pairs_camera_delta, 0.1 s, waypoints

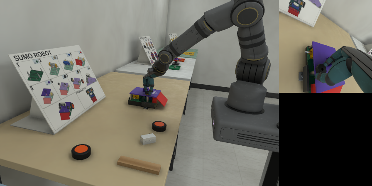R 41 -6 961, -4 95 31, -52 -29 80, 11, tips 15 22 104, 13 54 105, 6 38 52. Base. Camera 378, 5 -95 -32

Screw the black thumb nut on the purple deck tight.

position x=-4 y=+0 z=-4 rotation rx=-1.9 ry=+44.5 rz=+15.2 grip=-11 thumb thumb_x=+3 thumb_y=+26 thumb_z=-10 index index_x=+4 index_y=-25 index_z=-11 middle middle_x=+0 middle_y=+0 middle_z=+0 | base forward=+0 left=+0 turn_left=+0.0
